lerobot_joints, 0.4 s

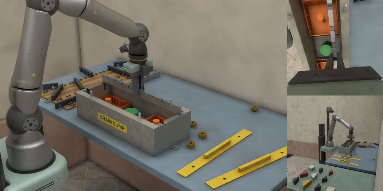R joints 10 10 -3 111 2 59 76, 460 -92 128, -1 2 -100, 100 0 -1, 10. Torso joints 397. Base. Camera -529 -1147 777, 63 65 -42, 71 -70 -2
{"j1.pos": 10.2, "j2.pos": 10.5, "j3.pos": -3.1, "j4.pos": 111.2, "j5.pos": 2.1, "j6.pos": 58.9, "j7.pos": 75.7, "grip.pos": 9, "t1.pos": 397.0, "forward.pos": 0.0, "left.pos": 0.0, "turn_left.pos": 0.0}

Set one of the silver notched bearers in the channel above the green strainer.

{"j1.pos": 10.2, "j2.pos": 11.0, "j3.pos": -3.2, "j4.pos": 112.5, "j5.pos": 1.9, "j6.pos": 56.7, "j7.pos": 75.5, "grip.pos": 0, "t1.pos": 397.1, "forward.pos": 0.0, "left.pos": 0.0, "turn_left.pos": 0.0}
